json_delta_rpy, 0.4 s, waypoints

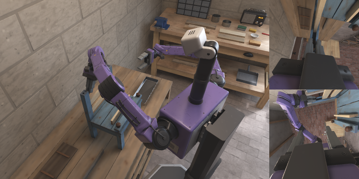R 527 -124 410, -9 100 0, 0 0 -100, 66. L 560 258 399, -19 51 -84, -94 -34 0, 11. Base. Camera -212 657 1196, 51 -51 -69, -70 -71 0

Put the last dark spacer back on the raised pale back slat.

{"right": {"position": {"x": 0.2, "y": -0.1, "z": -0.1}}, "left": {"position": {"x": -1.0, "y": 2.6, "z": -46.7}, "rotation": {"roll": -0.1, "pitch": -0.1, "yaw": 0.0}, "grip": 0.00}, "base": {"forward": -0.2, "left": 0.0, "turn_left": 0.0}}
